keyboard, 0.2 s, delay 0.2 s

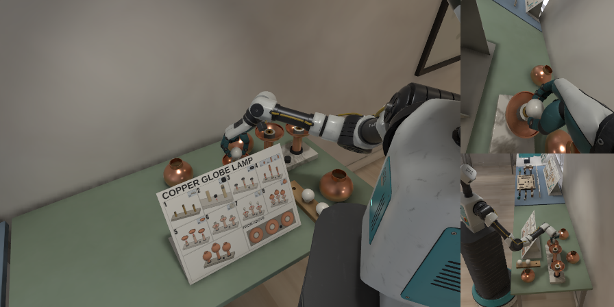R -11 703 856, 0 100 -1, -100 0 -2, 36, tips 14 20 124, 24 71 125, 6 72 125, -10 41 57, -22 40 52. Base. Camera 857, -3 64 77, 100 5 0

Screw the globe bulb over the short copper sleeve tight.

> e18 x15
